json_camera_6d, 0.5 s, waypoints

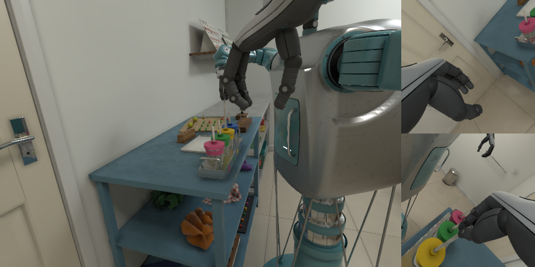R 106 -157 912, 5 99 13, -21 13 -97, 0, tips 15 41 125, 21 50 125, 4 56 126. L 91 -50 316, 7 96 28, 86 9 -51, 34, tips 15 -22 124, 21 -71 125, 5 -72 126. Base. Camera 378, -7 -96 -28
{"right": {"position": [0.106, -0.157, 0.912], "rotation": [0.977, -0.023, -0.213, -0.208, 0.135, -0.969], "gripper": 0.000, "thumb": [0.015, 0.041, 0.125], "index": [0.021, 0.050, 0.125], "middle": [0.004, 0.056, 0.126]}, "left": {"position": [0.091, -0.050, 0.316], "rotation": [0.509, -0.278, 0.815, 0.858, 0.087, -0.506], "gripper": 0.034, "thumb": [0.015, -0.022, 0.124], "index": [0.021, -0.071, 0.125], "middle": [0.005, -0.072, 0.126]}, "base": [0.000, 0.000, 0.000]}

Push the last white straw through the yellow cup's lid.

{"right": {"position": [0.107, -0.083, 0.940], "rotation": [0.968, -0.100, -0.230, -0.226, 0.048, -0.973], "gripper": 0.000, "thumb": [0.015, 0.046, 0.123], "index": [0.021, 0.049, 0.125], "middle": [0.004, 0.053, 0.125]}, "left": {"position": [0.091, -0.050, 0.316], "rotation": [0.516, -0.278, 0.810, 0.853, 0.083, -0.515], "gripper": 0.035, "thumb": [0.015, -0.023, 0.124], "index": [0.021, -0.071, 0.126], "middle": [0.005, -0.071, 0.125]}, "base": [0.000, 0.000, 0.000]}
